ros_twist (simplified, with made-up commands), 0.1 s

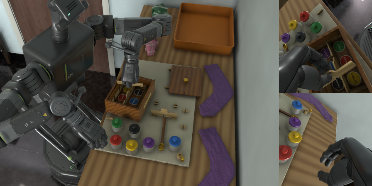R 431 -258 163, 1 0 -100, 99 15 1, 16, tips 15 31 124, 23 62 125, 6 62 126, -10 41 66, -21 39 59. L 344 93 140, -13 37 -92, -32 86 39, 0, tips 15 -40 124, 24 -55 125, 6 -54 125, -10 -42 56, -22 -41 51. Camera 867 -646 1074, -35 56 -75, 85 53 0

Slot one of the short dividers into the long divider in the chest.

right_twist: {linear: {x: 0.001, y: -0.005, z: -0.003}, angular: {x: 0.00, y: 0.00, z: 0.00}}
right_gripper: {position: 0.016}
right_thumb: {thumb_x: 0.000, thumb_y: 0.000, thumb_z: 0.000}
right_index: {index_x: 0.000, index_y: 0.000, index_z: 0.000}
right_middle: {middle_x: 0.000, middle_y: 0.000, middle_z: 0.000}
right_ring: {ring_x: 0.000, ring_y: 0.000, ring_z: 0.000}
right_little: {little_x: 0.000, little_y: 0.000, little_z: 0.000}
left_twist: {linear: {x: 0.007, y: -0.027, z: -0.086}, angular: {x: 0.39, y: 0.13, z: -0.17}}
left_gripper: {position: 0.000}
left_thumb: {thumb_x: 0.000, thumb_y: 0.000, thumb_z: 0.000}
left_index: {index_x: 0.000, index_y: 0.000, index_z: 0.000}
left_middle: {middle_x: 0.000, middle_y: 0.000, middle_z: 0.000}
left_ring: {ring_x: 0.000, ring_y: 0.000, ring_z: 0.000}
left_little: {little_x: 0.000, little_y: 0.000, little_z: 0.000}
